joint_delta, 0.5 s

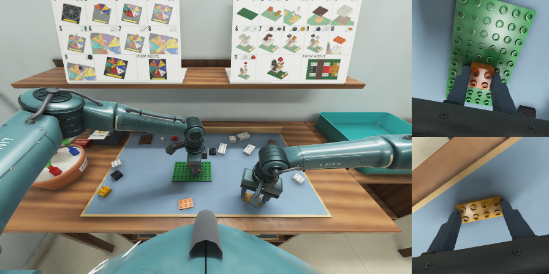R joints 87 48 -112 126 -106 72 -79, 334 -168 27, 0 0 -100, 34 94 0, 61. L joints 93 17 -114 92 92 -67 -15, 449 41 36, 1 1 -100, 100 0 1, 30. Torso joints 336. Base. Head 0 42. Camera 113 0 511, 74 0 -67, 0 -100 0

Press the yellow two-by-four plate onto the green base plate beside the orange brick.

R502495504499505504508486 L505502504502504495498511 B500500500 E501500
